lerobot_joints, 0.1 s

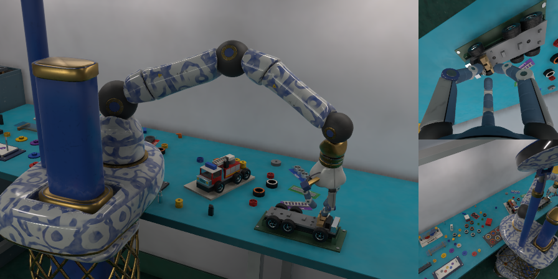R joints 70 63 -37 66 47 69 -141, 116 -578 106, 19 6 -98, 86 47 19, 25, tips 0 -20 146, 18 10 146, -18 10 147. Torso joints 587. Base. Camera -1038 -637 757, 88 29 -39, 33 -94 2
{"j1.pos": 70.3, "j2.pos": 62.5, "j3.pos": -37.0, "j4.pos": 66.3, "j5.pos": 46.9, "j6.pos": 69.3, "j7.pos": -141.2, "grip.pos": 17, "thumb_x.pos": 0.0, "thumb_y.pos": -19.9, "thumb_z.pos": 146.4, "index_x.pos": 17.6, "index_y.pos": 10.4, "index_z.pos": 146.4, "middle_x.pos": -17.7, "middle_y.pos": 10.3, "middle_z.pos": 146.9, "t1.pos": 587.3, "forward.pos": 0.0, "left.pos": 0.0, "turn_left.pos": 0.0}

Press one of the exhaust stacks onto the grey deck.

{"j1.pos": 70.3, "j2.pos": 62.4, "j3.pos": -37.0, "j4.pos": 66.4, "j5.pos": 46.9, "j6.pos": 69.4, "j7.pos": -141.1, "grip.pos": 17, "thumb_x.pos": 0.0, "thumb_y.pos": -19.7, "thumb_z.pos": 146.3, "index_x.pos": 17.3, "index_y.pos": 10.4, "index_z.pos": 146.5, "middle_x.pos": -17.4, "middle_y.pos": 10.0, "middle_z.pos": 146.3, "t1.pos": 587.2, "forward.pos": -0.1, "left.pos": 0.1, "turn_left.pos": 0.0}
